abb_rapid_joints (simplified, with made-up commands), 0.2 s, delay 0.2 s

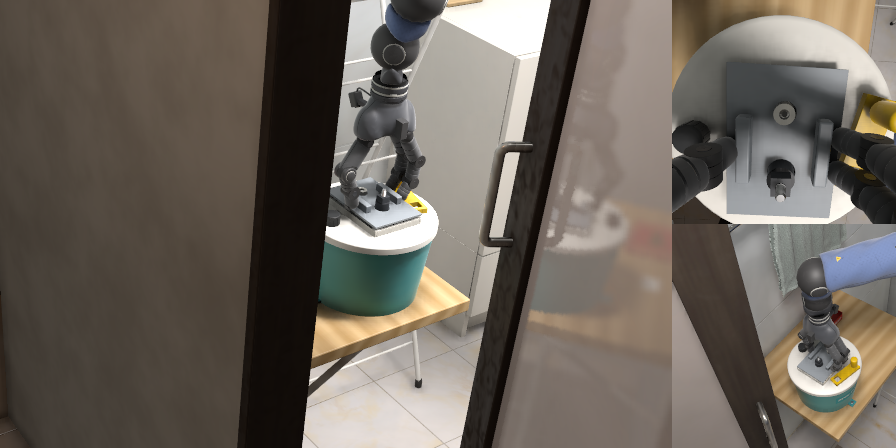R joints 116 40 -124 102 -72 15 -42, 778 -294 190, -1 -2 -100, -98 -18 1, 75, tips 0 -49 176, 15 48 178, -15 48 178. Torso joints 633. Base. Camera 1647 1128 1083, -42 -75 -50, -89 44 10
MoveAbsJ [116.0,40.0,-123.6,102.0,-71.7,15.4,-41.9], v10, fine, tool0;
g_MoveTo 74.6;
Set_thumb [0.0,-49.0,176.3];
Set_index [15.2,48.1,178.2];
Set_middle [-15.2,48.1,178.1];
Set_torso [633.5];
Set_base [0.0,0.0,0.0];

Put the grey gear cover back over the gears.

MoveAbsJ [115.6,40.0,-123.6,101.9,-71.5,15.1,-42.0], v10, fine, tool0;
g_MoveTo 59.6;
Set_thumb [0.0,-33.8,174.5];
Set_index [15.2,34.0,176.0];
Set_middle [-15.2,35.9,176.2];
Set_base [0.0,0.1,0.0];
